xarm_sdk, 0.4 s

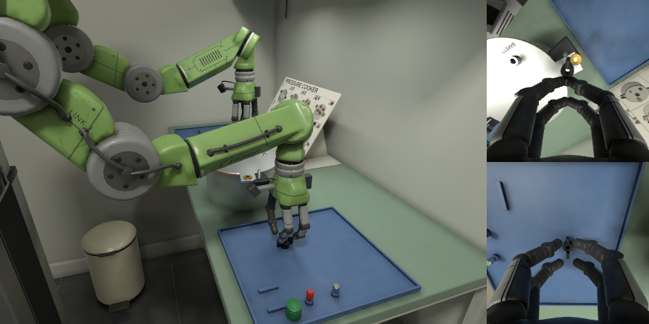R 461 -184 48, 0 0 -100, 9 100 0, 15, tips 18 -16 147, 18 16 146, -18 16 146, -18 -15 146. L 545 195 173, 2 1 -100, 74 67 2, 0, tips 19 5 146, 18 -10 146, -18 -4 145, -18 5 145. Base. Camera 141 -639 465, 39 83 -41, 90 -43 -1
right.set_servo_cartesian([460.6, -184.3, 48.3, -179.8, 0.1, 174.6])
right.set_gripper_position(104)
right.move_thumb(18.4, -15.6, 146.7)
right.move_index(18.4, 15.8, 146.3)
right.move_middle(-18.4, 15.6, 146.4)
right.move_ring(-18.4, -15.2, 146.2)
left.set_servo_cartesian([545.2, 194.7, 173.3, 178.9, 0.3, 131.8])
left.set_gripper_position(0)
left.move_thumb(18.5, 4.9, 145.9)
left.move_index(18.4, -10.1, 146.3)
left.move_middle(-18.4, -4.2, 144.8)
left.move_ring(-18.4, 5.0, 144.6)
base.move(0.0, 0.0, 0.0)

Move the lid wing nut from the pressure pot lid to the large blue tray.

right.set_servo_cartesian([460.2, -184.1, 48.6, -179.9, 0.2, 174.6])
right.move_thumb(18.4, -15.4, 146.6)
right.move_index(18.4, 15.9, 146.2)
right.move_middle(-18.4, 15.9, 146.5)
right.move_ring(-18.4, -15.0, 145.9)
left.set_servo_cartesian([544.5, 195.5, 178.5, 180.0, 0.0, 131.8])
left.move_thumb(18.6, -24.6, 125.3)
left.move_index(18.4, 33.0, 114.3)
left.move_middle(-18.4, 33.2, 115.0)
left.move_ring(-18.4, -32.6, 115.1)
base.move(0.0, 0.1, 0.0)
